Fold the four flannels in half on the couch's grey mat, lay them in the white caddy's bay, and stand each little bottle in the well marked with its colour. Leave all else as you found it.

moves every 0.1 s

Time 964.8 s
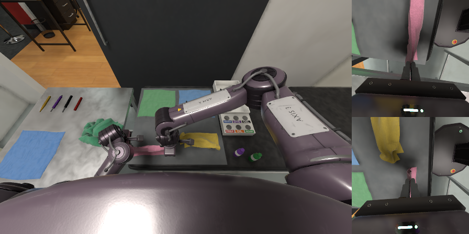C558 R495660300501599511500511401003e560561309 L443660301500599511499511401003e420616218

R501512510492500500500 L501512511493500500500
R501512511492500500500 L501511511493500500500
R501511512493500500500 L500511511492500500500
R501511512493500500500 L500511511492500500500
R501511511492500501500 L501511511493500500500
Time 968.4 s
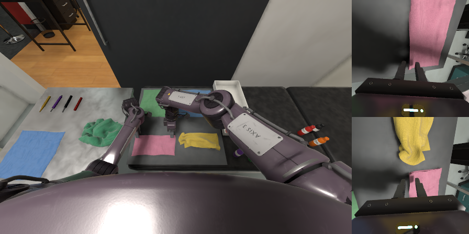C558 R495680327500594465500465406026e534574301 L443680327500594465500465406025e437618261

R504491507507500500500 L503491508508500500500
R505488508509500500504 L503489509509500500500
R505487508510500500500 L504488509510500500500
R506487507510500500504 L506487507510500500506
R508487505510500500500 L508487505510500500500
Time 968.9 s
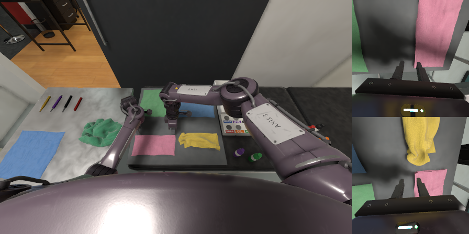C558 R497675332501598480500480402034e548567306 L445675332500598480499480402033e436619257

R510487504510500500505e524485505 L510487503510500500505
R511487502510500500500 L511487502510500500500
R510489501509500500500 L510489501509500500500
R507492500506500501500 L507492501506500500500
R504495500504500501500 L504495500504500500500
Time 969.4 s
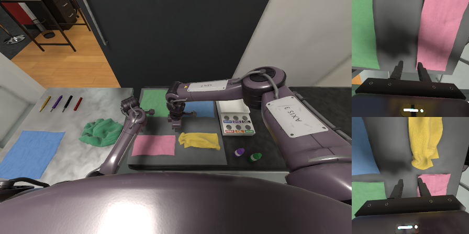C558 R502669334500600499500499400039e560561309 L450668334500600498499498400039e436621252

R502497500 L502497500
hold
hold
hold
Re500506499
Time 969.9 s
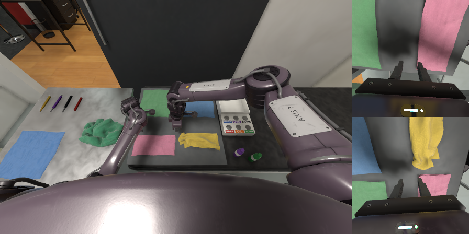C558 R502668334500600500500500400039e561560308 L450668334500600500499500400039e436621251

Re503516497
R501500499e506524495
Re508531492
Re505529491
Re503526491
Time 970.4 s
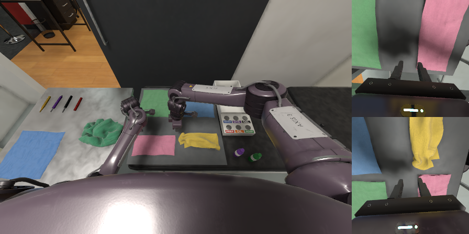C558 R502668334500600500500500400039e564570306 L450668334500600500499500400039e436621251

Re503533488
Re500529488
Re497525488
R501500498e496523488
R501500498500500499500e496516491
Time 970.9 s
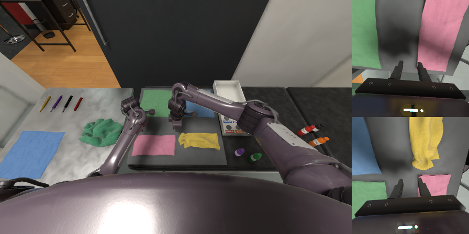C558 R503668334500600500500500400039e565586299 L450668334500600500499500400039e436621251

Re496508496
hold
hold
R503499499 L504499498
R507499498500500500503e507495502 L507499498500500500503
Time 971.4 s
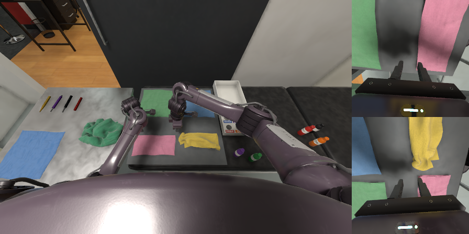C558 R503668334501600500500500400039e565588298 L451668334500600500499500400039e436621251

R512499496500501501500e513492503 L512499497
R516499495500502501504e517491502 L517499496
R521500493e521489502 L523500495
R526499492500502500506e526485502 L527500494
R529499491500502500500e528484500 L530499493
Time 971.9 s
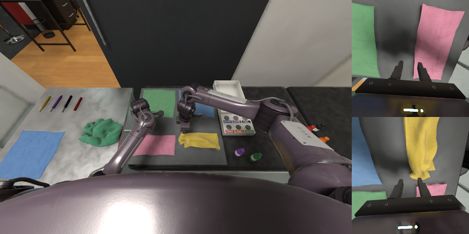C558 R514668331500600500497500400039e576582299 L463668332500600500499500400041e437621252

R531499491500502500508e528482499 L532499493500500500504
R532500490500502500500e528481498 L533500493
R532500490500502500500e528485494 L533500493
R531499490500502500500 L533499493
R531499491500503500504 L533499492
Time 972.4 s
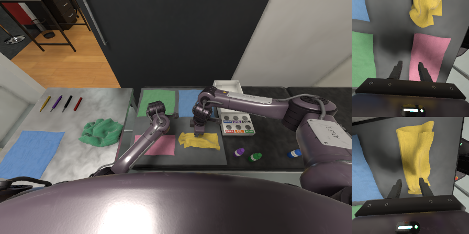C558 R532668325500600500492500400051e592574296 L481668328500600500500500400043e441620255

R531500491 L532500492500500500503
R531500490500502500500 L532500493
R530501490500502500500 L532500493
R529502491500502500503 L531501493
R527503492500502500500 L528503493
